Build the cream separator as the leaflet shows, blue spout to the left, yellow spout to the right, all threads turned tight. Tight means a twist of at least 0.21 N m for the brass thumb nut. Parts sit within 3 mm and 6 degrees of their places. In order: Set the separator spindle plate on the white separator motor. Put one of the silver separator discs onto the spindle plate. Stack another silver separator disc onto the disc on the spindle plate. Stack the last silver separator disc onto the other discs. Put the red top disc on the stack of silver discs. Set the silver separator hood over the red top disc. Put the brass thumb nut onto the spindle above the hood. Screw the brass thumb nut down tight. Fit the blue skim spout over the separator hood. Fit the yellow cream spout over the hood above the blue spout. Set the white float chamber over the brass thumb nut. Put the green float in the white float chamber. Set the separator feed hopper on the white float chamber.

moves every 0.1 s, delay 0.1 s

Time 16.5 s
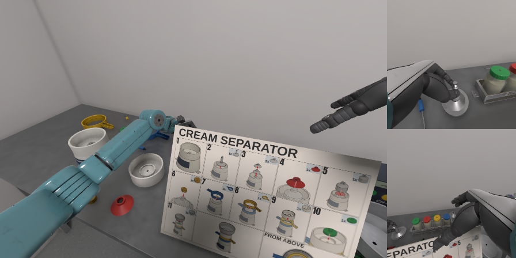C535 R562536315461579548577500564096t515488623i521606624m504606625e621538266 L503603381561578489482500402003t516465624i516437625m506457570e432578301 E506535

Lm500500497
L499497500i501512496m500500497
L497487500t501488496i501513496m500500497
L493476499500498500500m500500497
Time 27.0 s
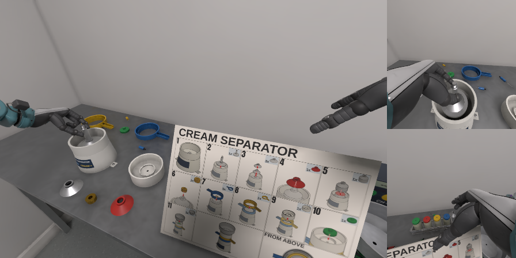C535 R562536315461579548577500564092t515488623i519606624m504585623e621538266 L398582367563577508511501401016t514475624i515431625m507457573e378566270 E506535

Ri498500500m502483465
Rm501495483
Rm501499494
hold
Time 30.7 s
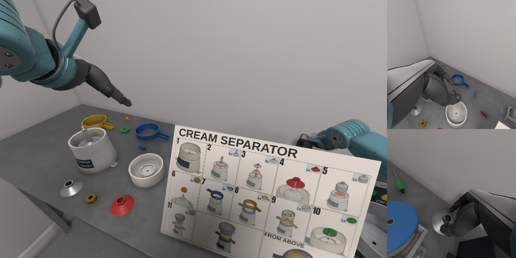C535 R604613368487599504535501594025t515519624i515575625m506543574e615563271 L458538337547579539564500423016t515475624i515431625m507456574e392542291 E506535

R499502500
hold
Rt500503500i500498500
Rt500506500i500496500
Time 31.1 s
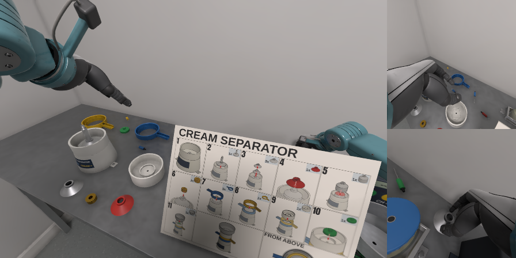C535 R603614368487599505535500594025t515519624i515575625m506543574e615564271 L458538337548579539564500423016t515475624i515431625m507456574e392542291 E506535

hold
Rt500504500i500496500
Rt500504500i500496500
Ri500496500
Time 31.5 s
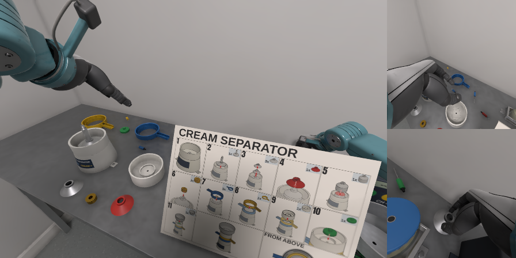C535 R603614368487599505535500594018t515524624i515571625m506543574e615564271 L458538337548579539564500423016t515475624i515431625m507456574e392542291 E506535

Rt500504500i500496500
Rt500504500i500496500
Rt500504500i500496500
Rt500499500i500501500
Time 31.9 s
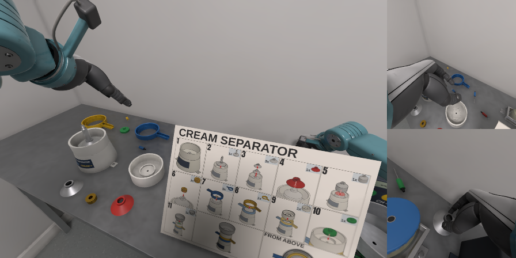C535 R603614368487599505535500594012t515528624i515567625m506543574e615564271 L458538337548579539564500423016t515475624i515431625m507456574e392542291 E506535

Rt500503499i501496499m500500499
Rt500508498i501492498m500500497
Rt500512497i501489497
Rt501511497m500500497
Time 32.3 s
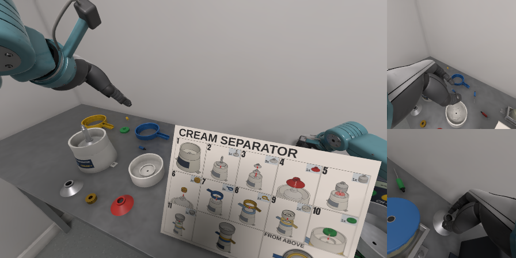C535 R603614368487599505535500594010t515529624i516565625m506543572e615564271 L458538337548579539564500423016t515475624i515431625m507456574e392542291 E506535

Rt501511497i501489497m500500497
Rm500500497
Rm500500497
R500498500m500500497
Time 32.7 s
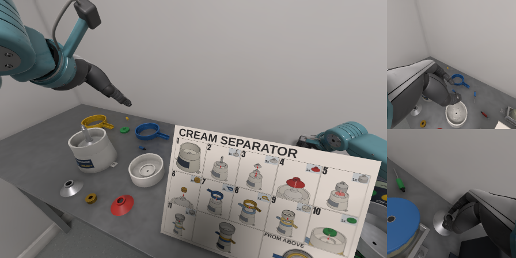C535 R603614368487599505535500594009t515530624i515565625m507543569e615564271 L458538337548579539564500423016t515475624i515431625m507456574e392542291 E506535

R500488500
R500476498m500500497
R497465492500502499500e510483495
R494458485500505500500
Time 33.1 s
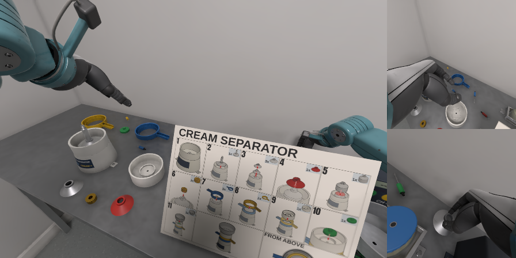C535 R603607367487599505536500593009t515530624i515565625m507544565e616562270 L458538337548579539564500423016t515475624i515431625m507456574e392542291 E506535

R493456479500507500500m500501498
R491455477500507500500
R490454479500508500500
R489454481499508500500
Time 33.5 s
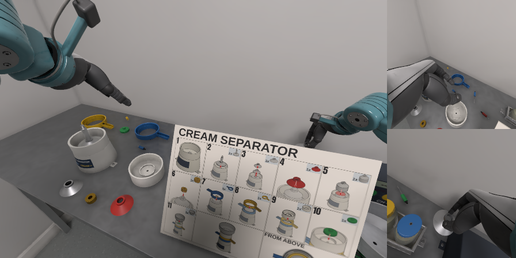C535 R600588358488599507545499590010t515530624i515565625m507544563e621554266 L458537337548579539564500423016t515475624i515431625m507456574e392542291 E506535

R487454483499508501500
R485455484499508501500e497480506
R481460485500507500500e495481508
R478467484500507500500e494485509 L500500500
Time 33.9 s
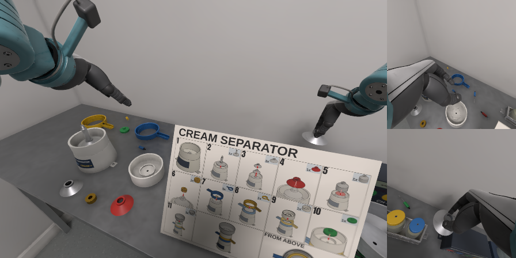C535 R594569351488599508555500583010t515530624i515565625m507544563e622547266 L458538337548579539564500423016t515475624i515431625m507456574e392542291 E506535

R479479486499505500500e494490508
R482489489499503500500
R489496493500502500500
hold
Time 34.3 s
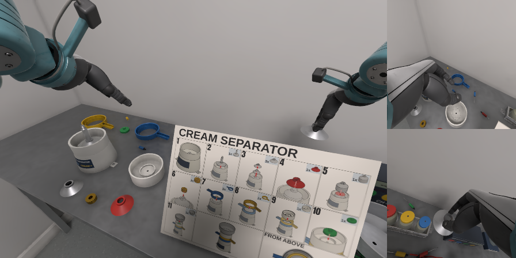C535 R586561345489599508561500580010t515530624i515565625m507544563e620543269 L458538337548579539564500423016t515475624i515431625m507456574e392542291 E506535

hold
hold
L500499500
R499495499e498501502 L500495499e503500501
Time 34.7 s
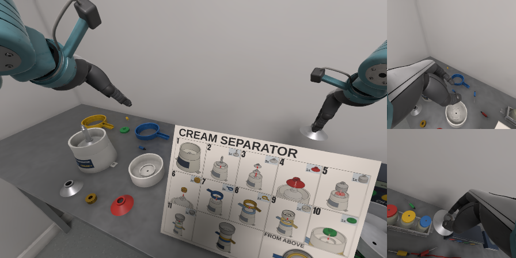C535 R586561345489599509561500579010t515530624i515565625m507544563e619543269 L458538337548579539564500423016t515475624i515431625m507456574e392542291 E506535

R499488499e495500502 L500489499e506498502
R500481499e493495502 L500481498e508493500
R500476499e492489501 L500476498e508487499
R500472499e490486502 L500472499e510484500
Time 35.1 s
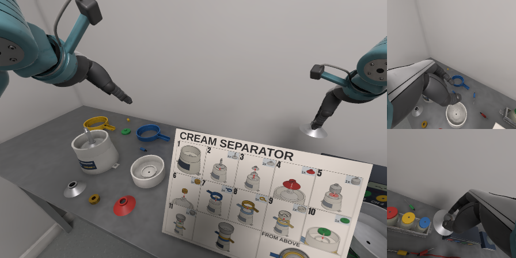C535 R586560347489599509561500579010t515530624i515565625m507544563e618547273 L458537339548579539564500423016t515475624i515431625m507456574e394546294 E506535

R500474500e491485501 L500474500500500500500e509484499
R500478501e493484499 L501478501e506485497
R500478500e493484499 L500479500e505485497
R500479500e493485499 L500479500e505484497
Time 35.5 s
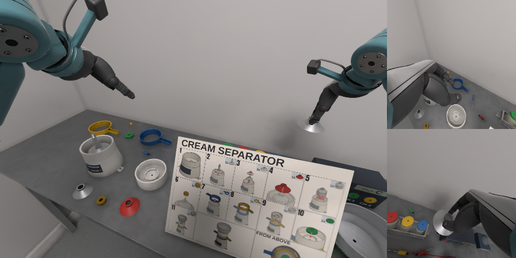C535 R586558351489599508561500579010t515530624i515565625m507544563e614550277 L458536343548578539564500423016t515475624i515431625m507456574e398548298 E506535

R500481501e494485499 L500481501e504484496
R500482501e494486499 L500481501e503484496
R500481500e493486499 L500481500e504485497
R500481500e492487500 L500481501e504484497
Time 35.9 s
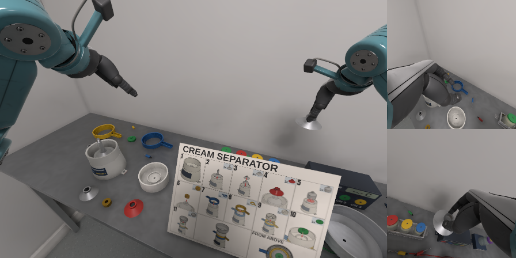C535 R586559355489599508561500579010t515530624i515565625m507544563e611552280 L459536346548579539564500423016t515475624i515431625m507456574e400550300 E506535

R500483501e492488500 L500483501e503485496
R500488501e492491499 L501488501e501487495
R500494501e492498500 L501494501e500493496
R500499501e495503501 L500499501
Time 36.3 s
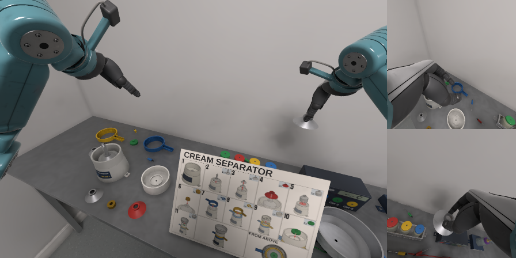C535 R587561358489599509561500579010t515530624i515565625m507544563e608556283 L459538350548579539564500423016t515475624i515431625m507456574e402553301 E506535

hold
hold
hold
hold
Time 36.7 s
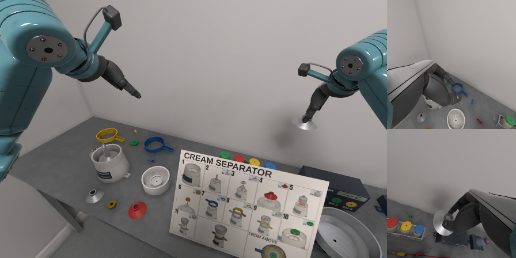C535 R587562358489599508561500579010t515530624i515565625m507544563e607557283 L459539350548579539564500423016t515475624i515431625m507456574e402553300 E506535

B500503500
R500500500 B500510500
B501520500
B502529500
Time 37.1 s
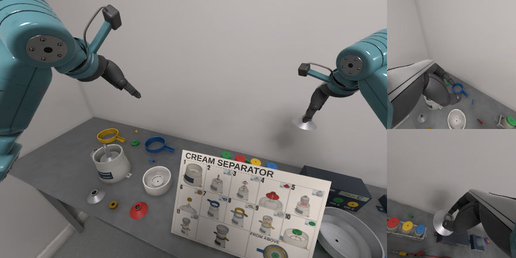C535 R587562358489599509561500579010t515530624i515565625m507544563e607557283 L459539350547579540564500423016t515475624i515431625m507456574e402553300 E506535

B503537500
B503545500
B504551500
B504556500
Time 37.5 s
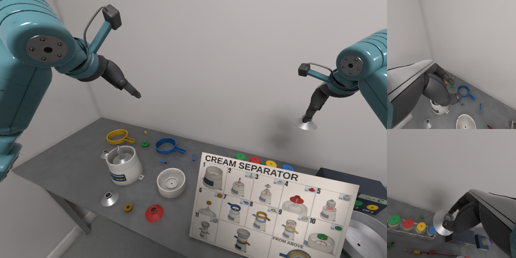C535 R587562358489599509561500579010t515530624i515565625m507544563e610557283 L459539350548579540564500423016t515475624i515431625m507456574e404553300 E506535

B504561500
B505564500
B505566500
B505567500
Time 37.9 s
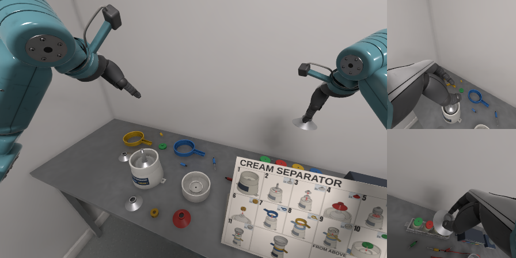C535 R587562358489599509561500579010t515530624i515565625m507544563e611557283 L459539350548579540564500423016t515475624i515431625m507456574e405553300 E506535

B505566500
B505564500
B504561501
B504556501
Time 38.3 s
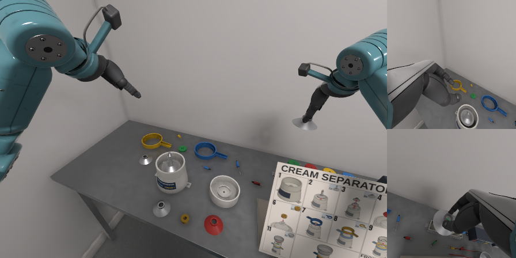C535 R587562358489599509561500579010t515530624i515565625m507544563e611557283 L459539350548578539564500423016t515475624i515431625m507456574e405553300 E506535

B504551500
B503545500
B503537500
B502529500
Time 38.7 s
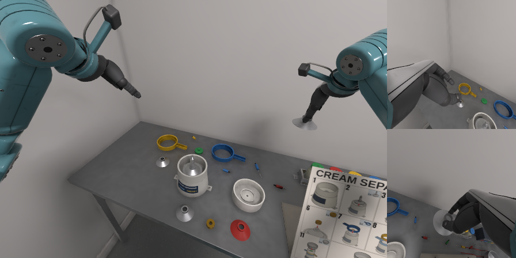C535 R587562358489599508561500579010t515530624i515565625m507544563e610557283 L459539350548578539564500423016t515475624i515431625m507456574e404553300 E506535

B501520500
B501511500
hold
hold
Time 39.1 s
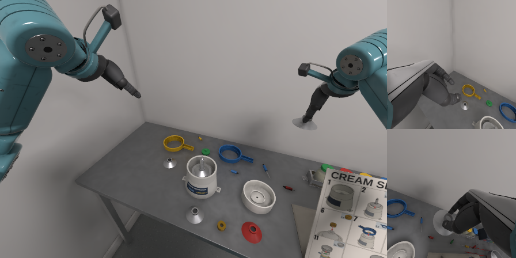C535 R587561358489599509561500579010t515530624i515565625m507544563e608557283 L459539350548578539564500423016t514475624i515431625m507456574e402553301 E506535

hold
hold
hold
L500500500
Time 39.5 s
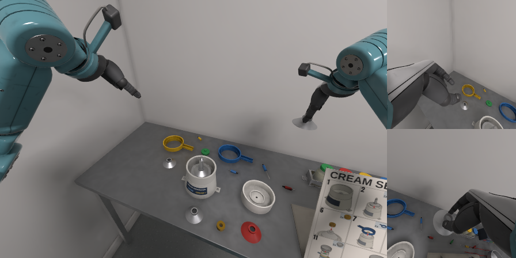C535 R587562358489599509561500579010t515530624i515565625m507544563e607557283 L459539350548578540564500423016t515475624i515431625m507456574e402553301 E506535

hold
hold
hold
R496489500
R490480501500499500500
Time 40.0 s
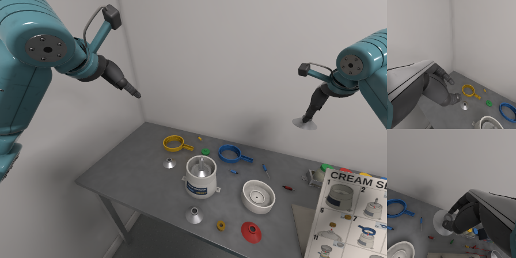C535 R587561358489599508561500579010t515530624i515565625m507544563e607557283 L459539350548579540564500423016t515475624i515431625m507456574e402553301 E506535

R474487502500492500500
R458501502500485500500
R452511503500482500500
R452516503500482500500
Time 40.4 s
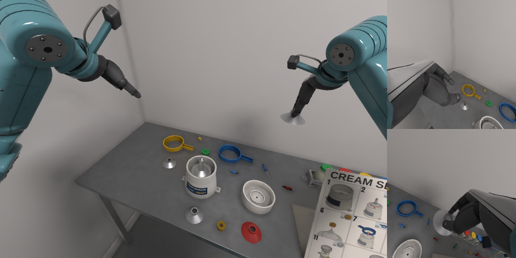C535 R573558359488599507549500587010t515530624i515565625m507545563e603555287 L459539350548579540564500423016t515475624i515431625m507456574e402553301 E506535

R453519503500481500500
R454521503500481500500
R455523503500481501500
R455524503500481501500e486511504
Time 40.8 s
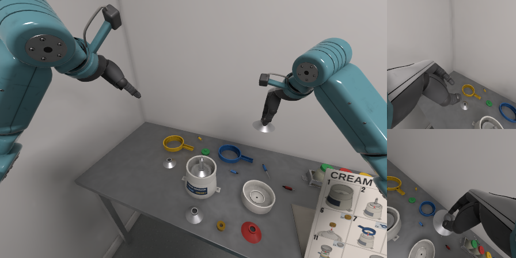C535 R553566359487599503522500597010t515530624i515565625m507545563e596560290 L459539350548579540564500423016t515475624i515431625m507456574e402553301 E506535

R456525503500482500500
R457526503500482500500
R458528503500481500500
R458528503500481500500
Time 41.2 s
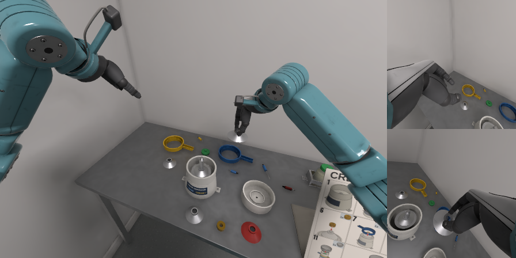C535 R534578360487599499495500600010t515530624i515565625m507545563e589566292 L459539350548578540564500423016t515475624i515431625m507456574e402553301 E506535

R459529503500482501500
R460529503500482501500
R462530503500482500500
R465530502500483500500
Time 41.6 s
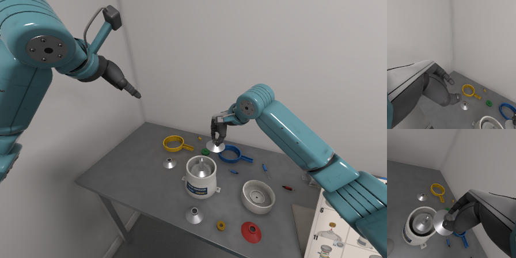C535 R516590361487599495467501595010t515530624i515565625m507545563e580571293 L459539350548579540564500423016t515475624i515431625m507456574e402553301 E506535

R474527501500487501500
R483522501501491501500
R492512501501495500500
hold
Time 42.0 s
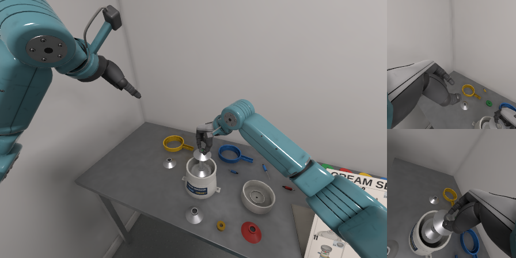C535 R506601362488599493451500587010t515530624i515565625m507545563e572574294 L459539350548579540564500423016t515475624i515431625m507456574e402553301 E506535

R500500500
hold
R500501500
R501510500499500501500
R501521500
